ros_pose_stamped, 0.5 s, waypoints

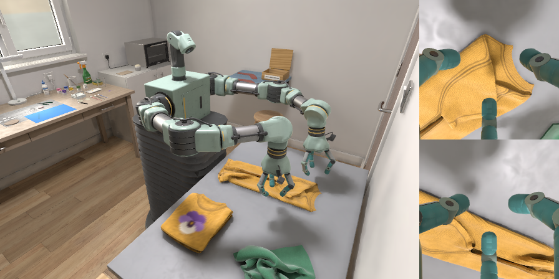R 586 -184 896, 3 2 -100, -100 -1 -3, 45, tips 0 -31 146, 26 15 146, -26 15 146. L 670 58 867, 18 -10 -98, 98 2 18, 66, tips 0 42 147, 35 -20 147, -35 -20 147. Base. Camera 789 -846 1483, -50 71 -50, 82 57 -2
right_pose: {position: {x: 0.5865, y: -0.1842, z: 0.8961}, orientation: {x: -0.711, y: 0.703, z: -0.003, w: 0.020}}
right_gripper: {position: 0.0447}
right_thumb: {thumb_x: 0.0000, thumb_y: -0.0307, thumb_z: 0.1458}
right_index: {index_x: 0.0260, index_y: 0.0152, index_z: 0.1457}
right_middle: {middle_x: -0.0263, middle_y: 0.0151, middle_z: 0.1457}
left_pose: {position: {x: 0.6703, y: 0.0580, z: 0.8673}, orientation: {x: 0.700, y: 0.707, z: 0.026, w: 0.099}}
left_gripper: {position: 0.0663}
left_thumb: {thumb_x: 0.0000, thumb_y: 0.0422, thumb_z: 0.1467}
left_index: {index_x: 0.0350, index_y: -0.0202, index_z: 0.1469}
left_middle: {middle_x: -0.0354, middle_y: -0.0202, middle_z: 0.1469}
base: {forward: 0.0000, left: 0.0000, turn_left: 0.000}

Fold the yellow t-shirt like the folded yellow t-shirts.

right_pose: {position: {x: 0.6672, y: -0.1224, z: 0.8656}, orientation: {x: -0.717, y: 0.693, z: -0.028, w: 0.072}}
right_gripper: {position: 0.0425}
right_thumb: {thumb_x: 0.0000, thumb_y: -0.0302, thumb_z: 0.1469}
right_index: {index_x: 0.0257, index_y: 0.0148, index_z: 0.1462}
right_middle: {middle_x: -0.0255, middle_y: 0.0150, middle_z: 0.1467}
left_pose: {position: {x: 0.6809, y: 0.0632, z: 0.8552}, orientation: {x: 0.693, y: 0.713, z: 0.029, w: 0.106}}
left_gripper: {position: 0.0435}
left_thumb: {thumb_x: 0.0000, thumb_y: 0.0301, thumb_z: 0.1444}
left_index: {index_x: 0.0213, index_y: -0.0123, index_z: 0.1432}
left_middle: {middle_x: -0.0213, middle_y: -0.0124, middle_z: 0.1432}
base: {forward: 0.0002, left: 0.0000, turn_left: 0.000}
